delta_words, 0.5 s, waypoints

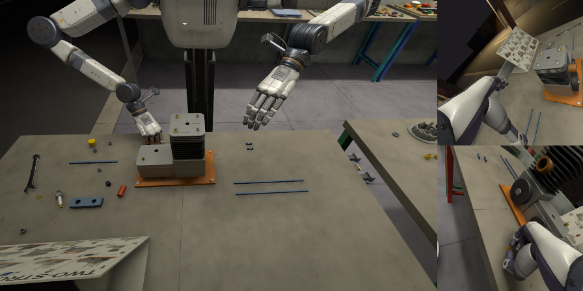R -230 631 612, 1 100 0, 70 -1 -71, 2, tips 17 34 106, 18 58 107, 7 44 71, -10 40 64, -21 39 57. L 133 353 461, -11 98 -13, 64 18 75, 96, tips 15 19 119, 21 -112 121, 4 -112 122, -12 -113 118, -28 -111 98. Base. Camera 626, 3 72 69, 100 -5 0

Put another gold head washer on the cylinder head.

R up 60 tipaway 0 close 2t500501500i500498500m500500500r500500500l500500500 L down 1 tipaway 0t500500500i500500500r500500500l500500500 B500500500
